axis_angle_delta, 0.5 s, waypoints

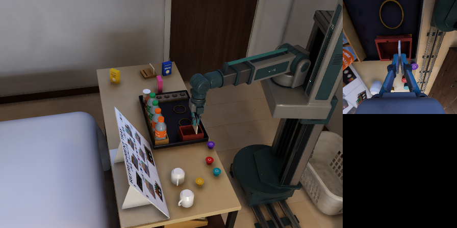R 543 291 101, 0 -1 -100, -97 -23 0, 4. Base. Camera 703 1532 1225, -3 -75 -66, -100 0 4

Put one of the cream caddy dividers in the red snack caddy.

position: 0.0 0.0 -0.9; rotation: 0.78 0.12 0.61 0.2; gripper: 0.0
